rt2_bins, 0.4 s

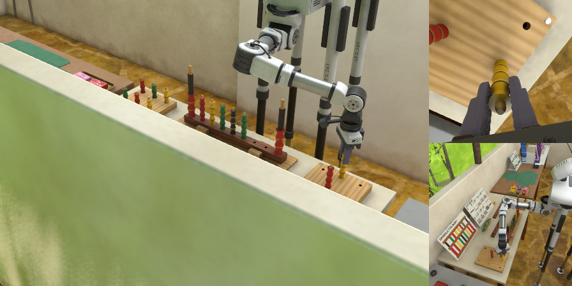R 506 436 109, 0 0 -100, -71 -71 0, 20. Base. Camera 1873 991 1139, -64 -52 -57, -63 78 0

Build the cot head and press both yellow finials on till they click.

0 128 128 135 128 128 128 255 128 128 128
